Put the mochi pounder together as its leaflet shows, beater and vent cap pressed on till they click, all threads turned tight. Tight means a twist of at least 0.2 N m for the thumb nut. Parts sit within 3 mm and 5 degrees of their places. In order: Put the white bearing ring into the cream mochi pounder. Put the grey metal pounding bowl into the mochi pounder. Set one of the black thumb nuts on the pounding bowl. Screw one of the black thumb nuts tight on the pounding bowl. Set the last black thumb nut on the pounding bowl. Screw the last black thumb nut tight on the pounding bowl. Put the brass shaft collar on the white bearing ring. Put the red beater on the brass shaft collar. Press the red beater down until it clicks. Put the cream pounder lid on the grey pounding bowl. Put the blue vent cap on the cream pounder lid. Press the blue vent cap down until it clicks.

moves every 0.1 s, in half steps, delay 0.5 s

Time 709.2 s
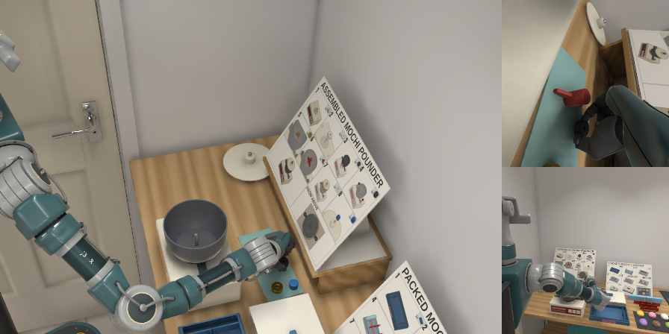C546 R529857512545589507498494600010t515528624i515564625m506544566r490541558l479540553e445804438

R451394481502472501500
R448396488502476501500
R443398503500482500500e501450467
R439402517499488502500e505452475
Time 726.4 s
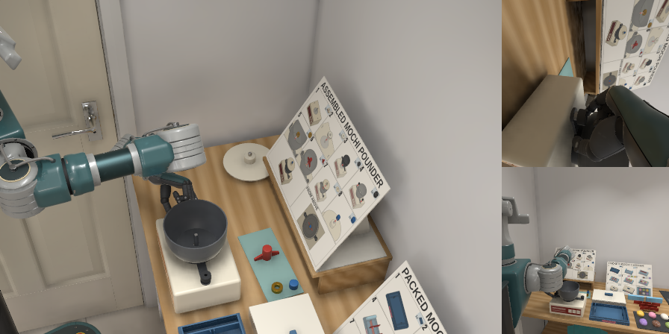C546 R463836528525564428596494528019t515524624i515573625m507543574r490540566l479539559e466752506

R502498416e525486451
R542498436e522478451
R559504466t500499500i499495500e514490467
R535500536i500495500
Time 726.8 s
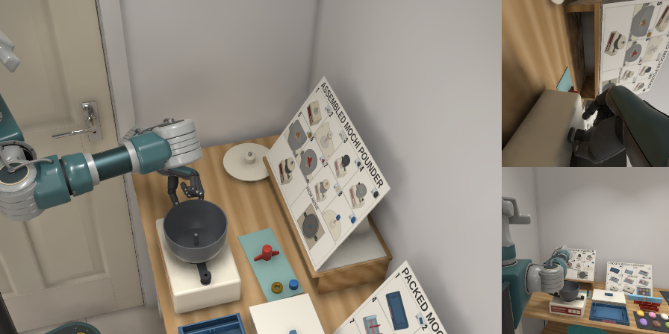C546 R464835539525564427596494528021t514521625i515570625m507543574r490540566l479539559e462754512

R494498583i500499500
R453498567t500501500i499500500
R438498522t504508500
R461500453e508500484
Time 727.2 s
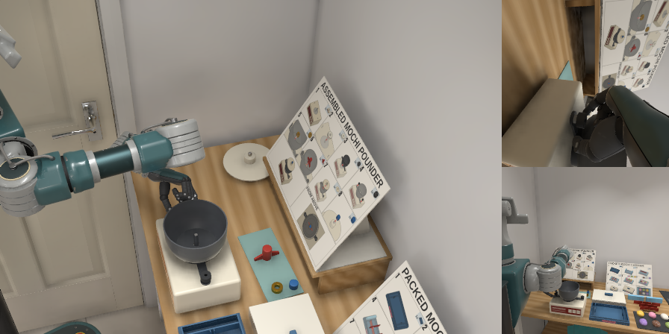C546 R463835530526564428595494529020t515524624i515574625m507543574r490540566l479539559e465752507

R503498414e525484451
R542498436
R558502470i499493500
R534500541i500496500
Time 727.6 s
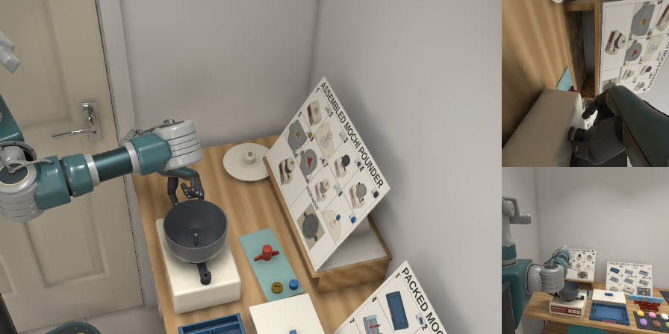C546 R466835537525564427596494528024t513517624i516570625m507543574r490540566l479539559e463754512

R494500583t500499500
R453500567i499500500e473514558
R438496522t505508499
R461498453
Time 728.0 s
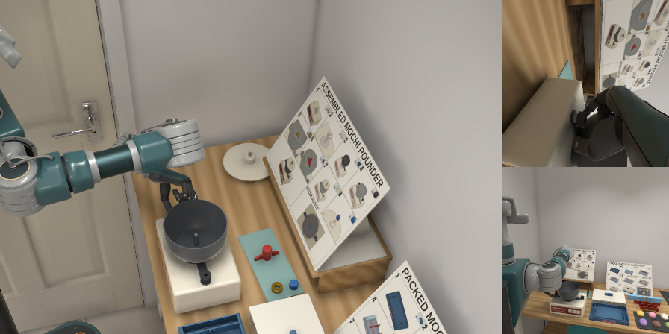C546 R463835530526564428596494529020t515524625i515574626m507543574r490540566l479539559e465752507

R502498416t500501500
R542500436
R557504475i499491499
R533500545e492496519
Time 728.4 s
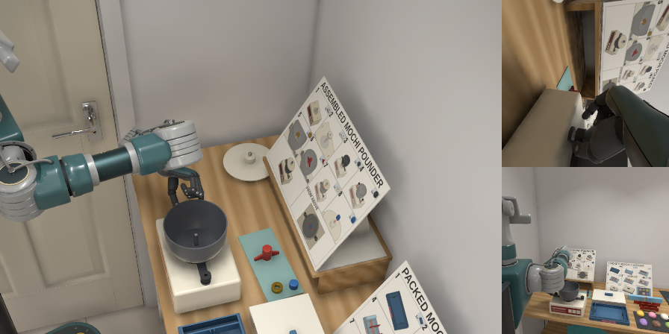C546 R464836538525564427596494528022t514520625i515570626m507543574r490540566l479539559e462754513

R493498585i500499500e475508559
R451498566e474512557
R440496523t505508499
R473500476
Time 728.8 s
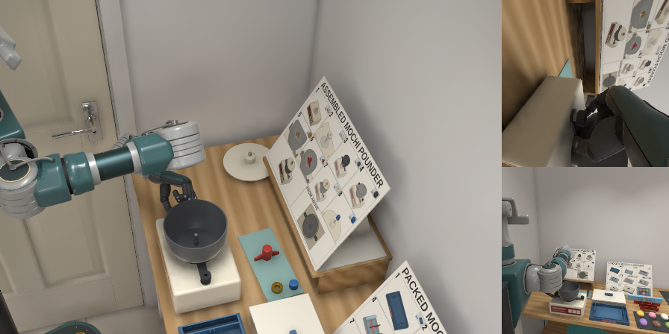C546 R463836529526564428596494529020t515523624i515573626m507543574r490540566l479539559e466753506

R516498459
R525500469
Rt500499500
hold
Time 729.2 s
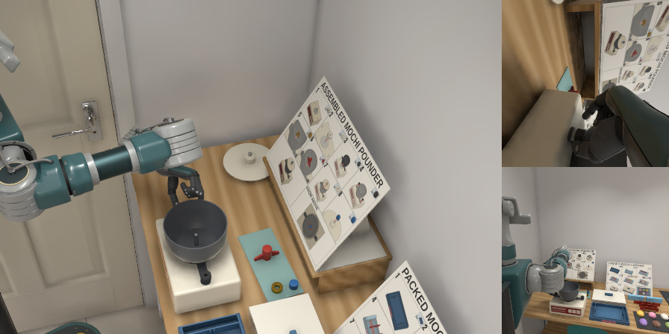C546 R466835537525564427596494528024t512518625i515570625m507543574r490540566l479539559e462753513

hold
R497498500
hold
R500500497
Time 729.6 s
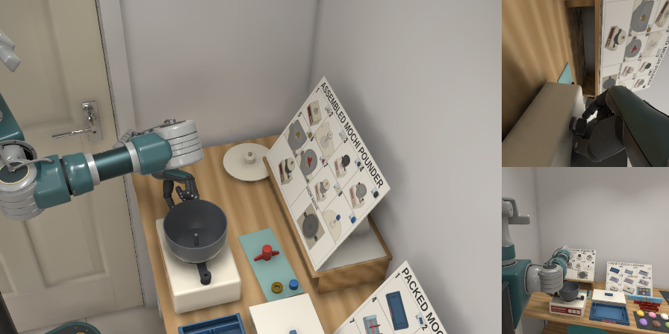C546 R463835533525564428596494528018t516524624i515570626m507543574r490540566l479539559e464753509

hold
R498498499
hold
hold
